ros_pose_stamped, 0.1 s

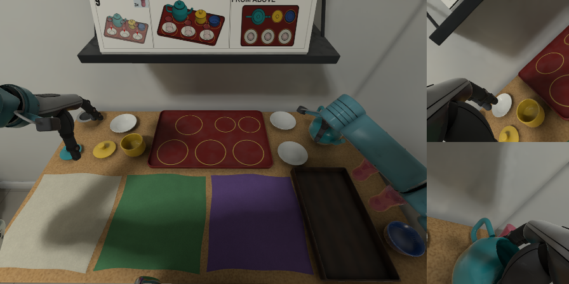R 579 -383 65, 15 -14 -98, 69 -70 21, 96, tips 15 -12 123, 21 105 124, 4 102 126. L 433 294 201, 0 0 -100, -100 0 0, 96, tips 15 12 123, 21 -106 124, 4 -106 125. Base. Head 0 52. Camera 153 0 530, 61 0 -79, 0 -100 0
right_pose: {position: {x: 0.5789, y: -0.3834, z: 0.0647}, orientation: {x: 0.920, y: 0.378, z: 0.043, w: 0.095}}
right_gripper: {position: 0.0960}
right_thumb: {thumb_x: 0.0151, thumb_y: -0.0121, thumb_z: 0.1230}
right_index: {index_x: 0.0209, index_y: 0.1054, index_z: 0.1243}
right_middle: {middle_x: 0.0040, middle_y: 0.1015, middle_z: 0.1261}
left_pose: {position: {x: 0.4332, y: 0.2938, z: 0.2007}, orientation: {x: 0.707, y: -0.707, z: 0.000, w: 0.000}}
left_gripper: {position: 0.0960}
left_thumb: {thumb_x: 0.0152, thumb_y: 0.0120, thumb_z: 0.1231}
left_index: {index_x: 0.0212, index_y: -0.1056, index_z: 0.1242}
left_middle: {middle_x: 0.0041, middle_y: -0.1062, middle_z: 0.1253}
base: {forward: 0.0000, left: 0.0000, turn_left: 0.000}
head: {pan: 0.001, tilt: 0.909}

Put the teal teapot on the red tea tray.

right_pose: {position: {x: 0.5788, y: -0.3835, z: 0.0751}, orientation: {x: 0.920, y: 0.378, z: 0.043, w: 0.095}}
right_gripper: {position: 0.0853}
right_thumb: {thumb_x: 0.0159, thumb_y: 0.0097, thumb_z: 0.1273}
right_index: {index_x: 0.0201, index_y: 0.0920, index_z: 0.1280}
right_middle: {middle_x: 0.0041, middle_y: 0.0986, middle_z: 0.1264}
left_pose: {position: {x: 0.4330, y: 0.2939, z: 0.2006}, orientation: {x: 0.707, y: -0.707, z: 0.000, w: 0.000}}
base: {forward: -0.0001, left: 0.0000, turn_left: 0.000}
